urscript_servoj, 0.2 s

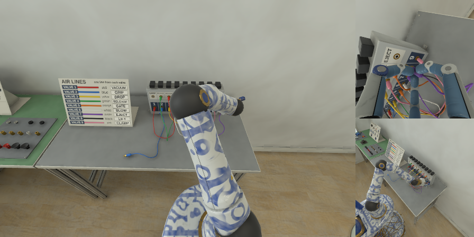R joints -36 46 -62 116 -60 -39 -100, 647 -103 1009, 75 -7 -66, -66 8 -75, 9, tips 0 -10 132, 13 4 134, -13 7 135. Torso joints 570. Base. Head 0 48. Camera 19 151 1593, 67 0 -74, 0 -100 0
servoj([-0.6299, 0.7964, -1.0907, 2.0274, -1.0428, -0.6740, -1.7427])
rq_move(238)
set_thumb([0.000, -0.010, 0.132])
set_index([0.013, 0.004, 0.134])
set_middle([-0.013, 0.007, 0.135])
set_torso([0.570])
set_base([0.000, 0.000, 0.0000])
set_head([0.0004, 0.8364])

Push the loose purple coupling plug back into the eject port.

servoj([-0.6646, 0.7535, -1.1268, 2.1227, -1.0889, -0.6380, -1.7099])
rq_move(255)
set_index([0.008, 0.005, 0.132])
set_middle([-0.007, 0.004, 0.131])
set_base([0.000, 0.000, -0.0001])
